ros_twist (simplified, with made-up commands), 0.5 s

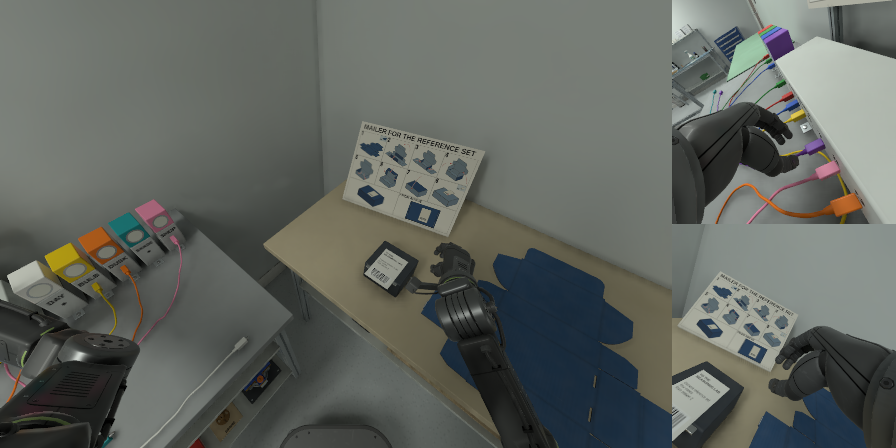R 466 -231 1015, 52 2 -85, 76 -48 45, 21, tips 13 22 104, 20 56 106, 5 57 105, -8 34 56, -18 33 50. L 264 746 936, 15 21 -97, 81 -58 0, 23, tips 12 -22 104, 20 -58 106, 5 -58 105, -8 -34 52, -18 -33 46. Base. Head 0 48. Camera 131 2 1513, 67 0 -74, 0 -100 0

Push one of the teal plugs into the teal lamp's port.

right_twist: {linear: {x: 0.000, y: -0.001, z: 0.000}, angular: {x: 0.00, y: 0.00, z: 0.00}}
right_gripper: {position: 0.021}
right_thumb: {thumb_x: 0.000, thumb_y: 0.000, thumb_z: 0.000}
right_index: {index_x: 0.000, index_y: 0.000, index_z: 0.000}
right_middle: {middle_x: 0.000, middle_y: 0.000, middle_z: 0.000}
right_ring: {ring_x: 0.000, ring_y: 0.000, ring_z: 0.000}
right_little: {little_x: 0.000, little_y: 0.000, little_z: 0.000}
left_twist: {linear: {x: -0.042, y: -0.049, z: 0.028}, angular: {x: 0.00, y: -0.01, z: -0.11}}
left_gripper: {position: 0.021}
left_thumb: {thumb_x: 0.000, thumb_y: 0.000, thumb_z: 0.000}
left_index: {index_x: 0.000, index_y: 0.002, index_z: 0.000}
left_middle: {middle_x: 0.000, middle_y: 0.000, middle_z: 0.000}
left_ring: {ring_x: 0.000, ring_y: 0.000, ring_z: 0.000}
left_little: {little_x: 0.001, little_y: 0.000, little_z: 0.002}
cmd_vel: {linear: {x: 0.000, y: 0.000}, angular: {z: 0.000}}
head: {pan: 0.00, tilt: 0.00}
